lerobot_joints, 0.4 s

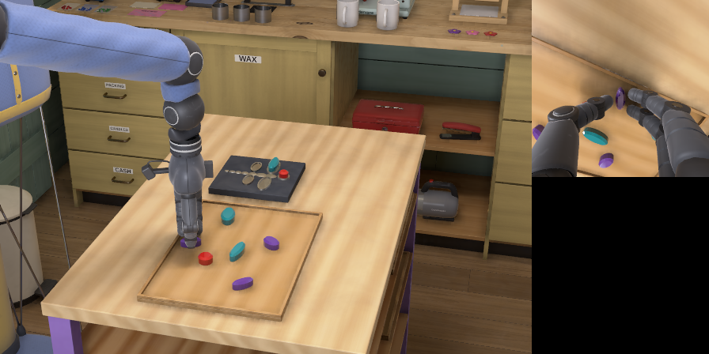R joints 101 20 -114 107 -67 4 47, 690 -9 41, -1 1 -100, -62 78 1, 23, tips 0 -23 177, 15 22 178, -15 22 178. Torso joints 726. Base. Camera 1638 -1206 930, -48 75 -45, 84 54 -1
{"j1.pos": 101.0, "j2.pos": 20.3, "j3.pos": -114.0, "j4.pos": 107.3, "j5.pos": -67.4, "j6.pos": 4.5, "j7.pos": 46.9, "grip.pos": 15, "thumb_x.pos": 0.0, "thumb_y.pos": -23.3, "thumb_z.pos": 176.7, "index_x.pos": 15.2, "index_y.pos": 22.1, "index_z.pos": 178.4, "middle_x.pos": -15.2, "middle_y.pos": 21.7, "middle_z.pos": 178.2, "t1.pos": 726.4, "forward.pos": 0.0, "left.pos": 0.0, "turn_left.pos": 0.0}

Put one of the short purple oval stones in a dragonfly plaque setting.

{"j1.pos": 100.4, "j2.pos": 20.3, "j3.pos": -114.2, "j4.pos": 107.0, "j5.pos": -67.1, "j6.pos": 3.8, "j7.pos": 46.7, "grip.pos": 15, "thumb_x.pos": 0.0, "thumb_y.pos": -23.0, "thumb_z.pos": 176.6, "index_x.pos": 15.2, "index_y.pos": 22.1, "index_z.pos": 178.4, "middle_x.pos": -15.2, "middle_y.pos": 21.7, "middle_z.pos": 178.2, "t1.pos": 726.5, "forward.pos": 0.0, "left.pos": 0.0, "turn_left.pos": 0.0}
